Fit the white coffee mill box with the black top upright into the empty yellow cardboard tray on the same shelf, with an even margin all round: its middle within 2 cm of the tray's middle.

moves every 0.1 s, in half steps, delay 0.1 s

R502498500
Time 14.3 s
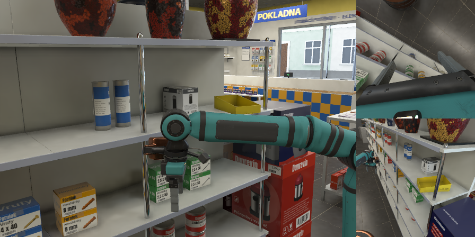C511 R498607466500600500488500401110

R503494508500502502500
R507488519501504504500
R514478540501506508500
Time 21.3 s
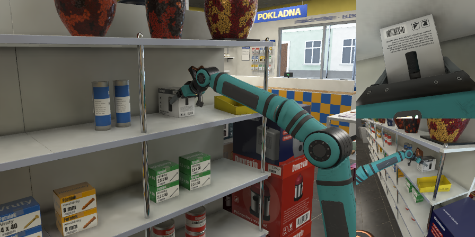C511 R502553623448553567421500438099

R521476503
R544460508500504500500
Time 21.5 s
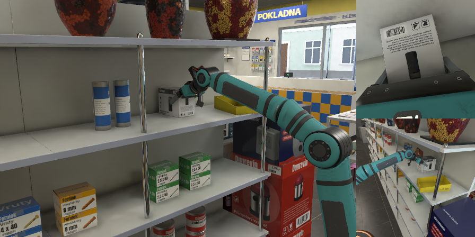C511 R502553623448553566421500438099

R565446513502508502500
R590438519505512503500
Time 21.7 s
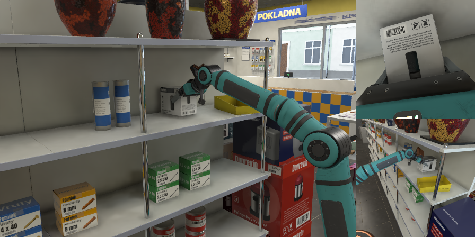C511 R505551624449555566421500439099

R613436525505516503500
R628442529505520503500
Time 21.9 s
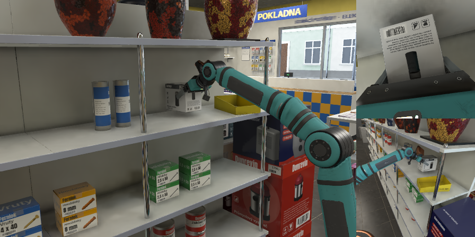C511 R512546626451554568419500442099

R632448531505522503500
R624458528507522503500
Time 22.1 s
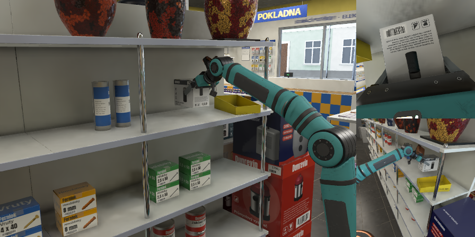C511 R523542628454554571416500446099

R609464526507520503500
R586472519506514501500
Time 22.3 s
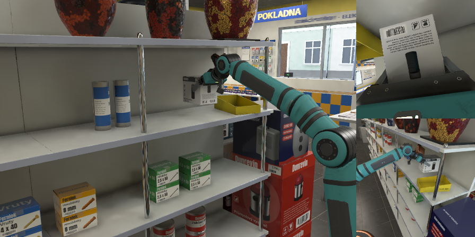C511 R533539631459553574413500452099

R561478513504510501500
R535486507504506501500
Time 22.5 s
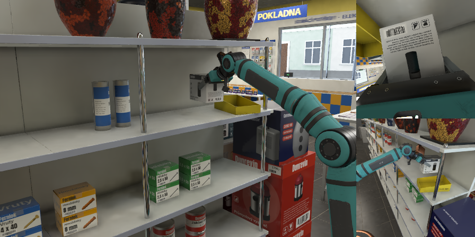C511 R540537633462552576411500455099

R518490501
hold
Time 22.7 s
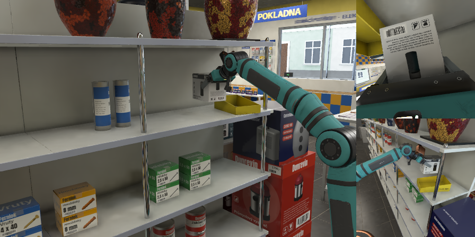C511 R542537633463552577410500457099

hold
hold
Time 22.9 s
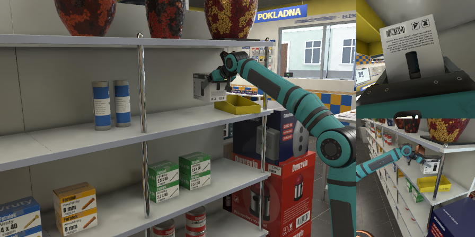C511 R543537633463551577410500457099

R503492495505500503500
hold
R510490499
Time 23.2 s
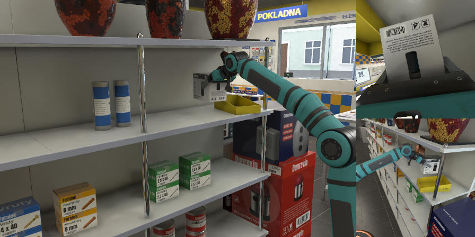C511 R543537634463551578410500457099

R524488500504504501500
R546486507506508501500
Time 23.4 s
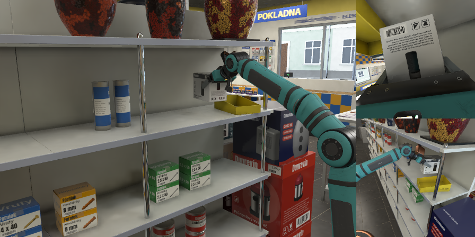C511 R543536633463550578410500457099

R571484512507512503500
R591484515507514503500
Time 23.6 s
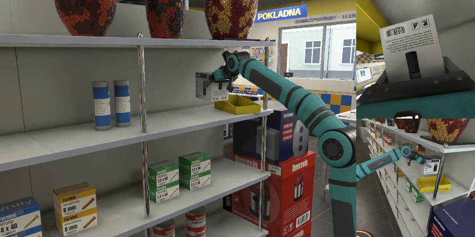C511 R546536634465550579409500459099

R604486519504516501500
R610490522502518502500
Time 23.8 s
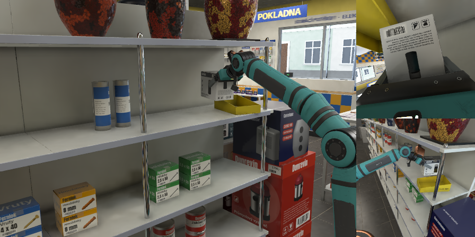C511 R554535636468549581407500463099

R610494522504518501500
R602502521504514501500
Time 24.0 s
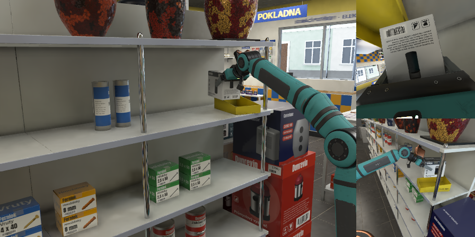C511 R562535638472549582405500467099

R586514517
R563534515500502500500
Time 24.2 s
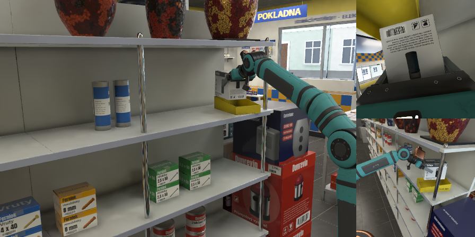C511 R571535640475548584404500471099

R544556510498498498500
R527566506496494499500
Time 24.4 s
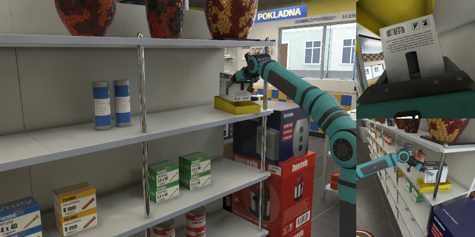C511 R575539641475549584404500472099

R516566502496494499500
R510556499498494500500
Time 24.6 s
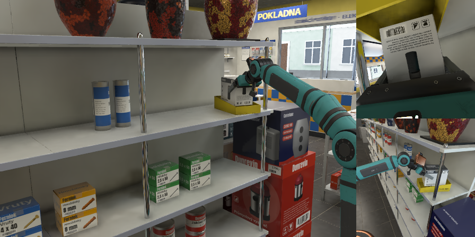C511 R577545642474551582405500470099

R506542499500496500500
R504526497500496498511
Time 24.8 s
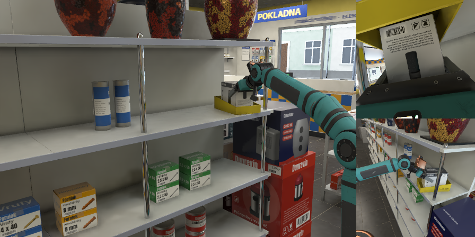C511 R578550642473552581405500468099

R504510497
hold
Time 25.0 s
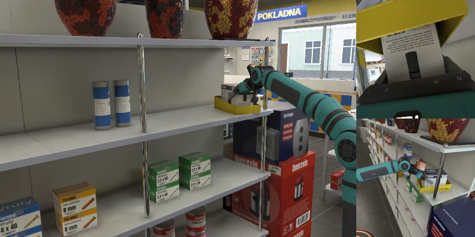C511 R578552642472552581405500467110

hold
hold
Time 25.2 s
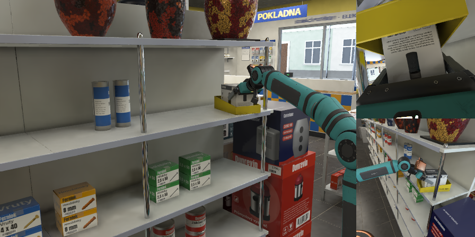C511 R578552642472552581406501467110

hold
hold
hold
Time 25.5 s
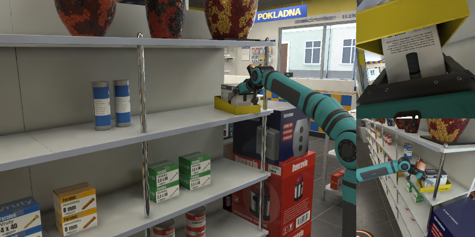C511 R578553642472552581406501467110

hold
R503496495
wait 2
R508494485
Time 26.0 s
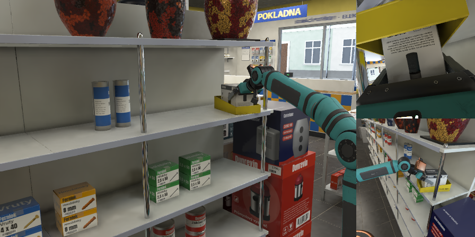C511 R578553642472552581406501467110

R512492472
R519486449
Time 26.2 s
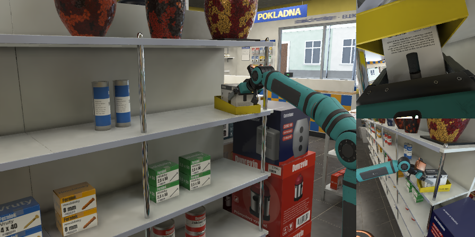C511 R578553642472552581406501467110

R526484431500498502500
R530482419
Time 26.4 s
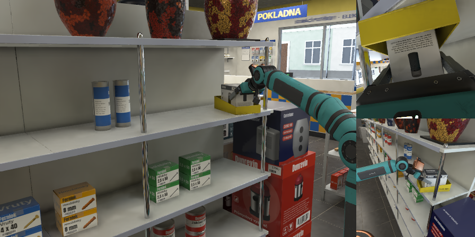C511 R580552638472552581406501467110

R535482412
R541480407500498500500
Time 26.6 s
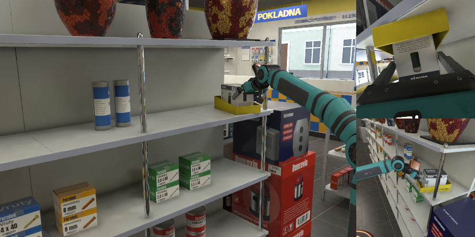C511 R582550631471552581406500466110

R548482404
R559480396
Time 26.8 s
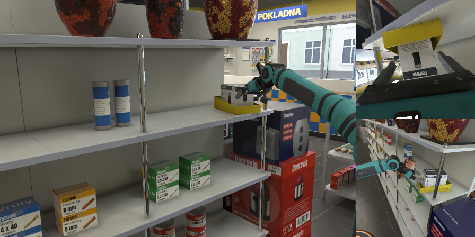C511 R585549624471552581406500466110

R565480393498502500500
R566480399
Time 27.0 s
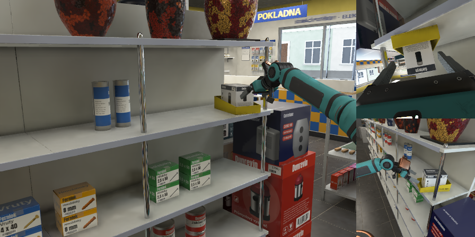C511 R590548616471552580406500466110

R560482412
R546486432
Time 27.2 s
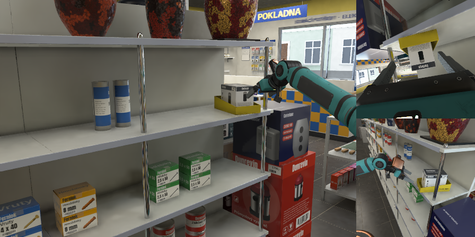C511 R595546608471552581406500466110

R533490451
R522494470500502498500
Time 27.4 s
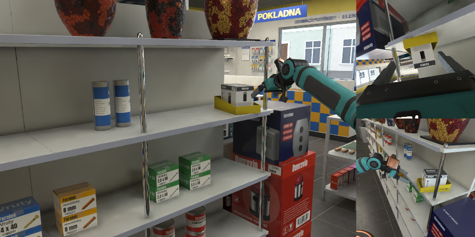C511 R598545602471552580406500467110

hold
hold
